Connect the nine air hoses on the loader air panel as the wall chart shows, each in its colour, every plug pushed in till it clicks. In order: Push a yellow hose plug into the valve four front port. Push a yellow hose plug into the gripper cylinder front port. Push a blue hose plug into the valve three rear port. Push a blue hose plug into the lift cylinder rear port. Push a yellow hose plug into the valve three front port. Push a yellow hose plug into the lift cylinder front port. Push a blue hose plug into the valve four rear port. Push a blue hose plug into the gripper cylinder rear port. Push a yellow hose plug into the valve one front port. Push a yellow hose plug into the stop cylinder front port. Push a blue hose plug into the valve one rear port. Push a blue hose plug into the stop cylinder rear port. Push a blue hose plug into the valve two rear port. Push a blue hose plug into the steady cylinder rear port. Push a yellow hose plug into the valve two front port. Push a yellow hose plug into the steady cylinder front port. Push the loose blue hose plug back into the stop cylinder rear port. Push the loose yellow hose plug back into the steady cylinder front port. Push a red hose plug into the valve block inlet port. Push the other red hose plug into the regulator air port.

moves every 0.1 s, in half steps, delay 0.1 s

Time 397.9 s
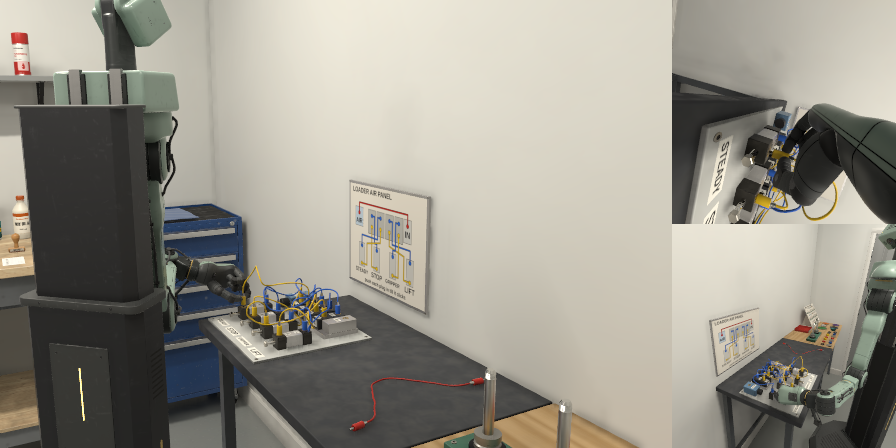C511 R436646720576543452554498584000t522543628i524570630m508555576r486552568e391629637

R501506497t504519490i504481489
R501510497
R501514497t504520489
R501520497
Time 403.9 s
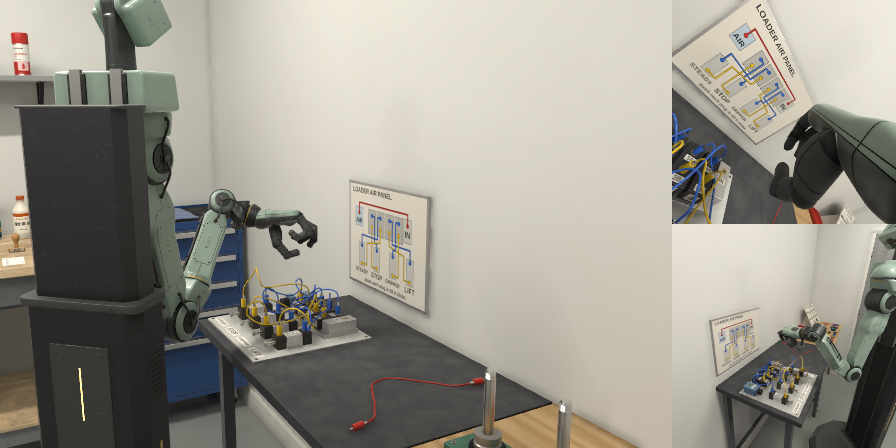C511 R488603681553582479584451522012t522534629i523579630m508553589r487549579e405630628

R601512412531534495500
R600514413529534496500
R600520413529534496500
R601530412528532497500
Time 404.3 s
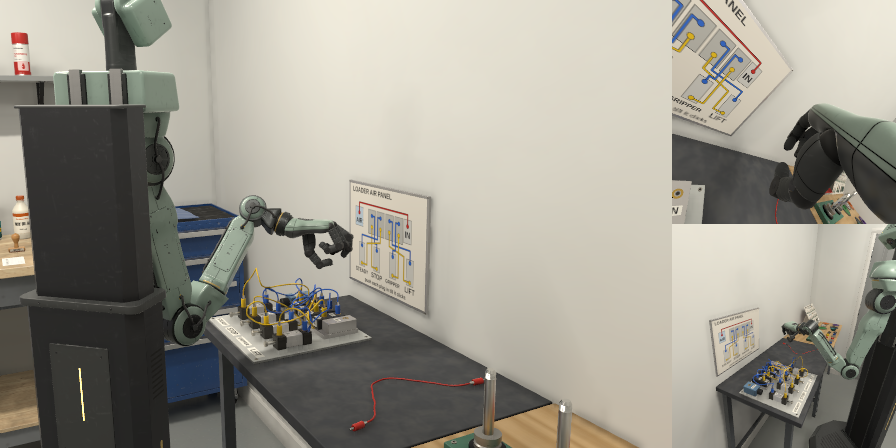C511 R511606662550586487585449488012t522534629i523579630m508553589r487549579e410630624

R600538411529532499500
R599544409529534499500
R599548409527532500500
R600548411529532499500
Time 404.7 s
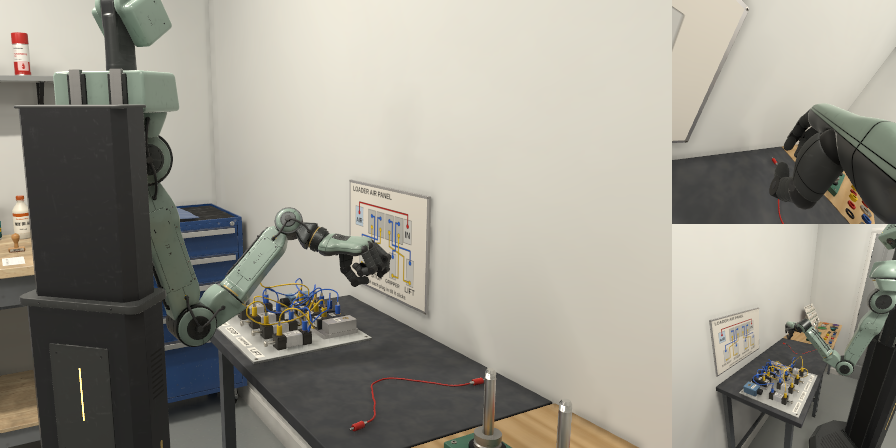C511 R533615642547588494578455457012t522534629i523579630m508553589r487549579e419629622

R600548411530532498500
R600550413530530498500
R598554414530528501500
R594560421530528502500
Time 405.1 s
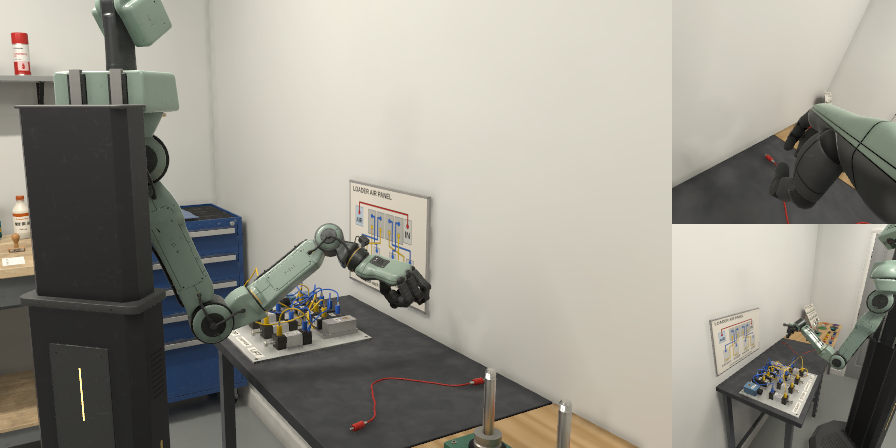C511 R555626623546589505566470431012t522534629i523579630m508553589r487549579e432625619

R592566429530528502500
R584570437530526505500
R576572443528522506500
R562572455523520506500
